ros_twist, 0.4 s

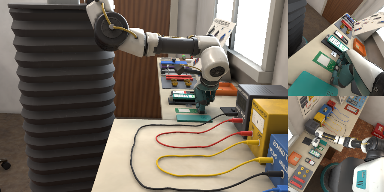R 403 -297 777, 0 0 -100, 27 96 0, 13, tips 17 27 106, 17 67 107, 6 43 74, -10 40 66, -22 39 59. Base. Camera -32 -1178 1144, 25 92 -31, 97 -25 2

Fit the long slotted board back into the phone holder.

twist: {linear: {x: -0.002, y: 0.001, z: -0.002}, angular: {x: 0.00, y: 0.00, z: 0.00}}
gripper: {position: 0.006}
thumb: {thumb_x: 0.001, thumb_y: 0.001, thumb_z: -0.002}
index: {index_x: 0.001, index_y: -0.009, index_z: -0.002}
middle: {middle_x: 0.000, middle_y: 0.000, middle_z: 0.000}
ring: {ring_x: 0.000, ring_y: 0.000, ring_z: -0.003}
little: {little_x: 0.000, little_y: 0.000, little_z: 0.000}
cmd_vel: {linear: {x: 0.000, y: 0.000}, angular: {z: 0.000}}
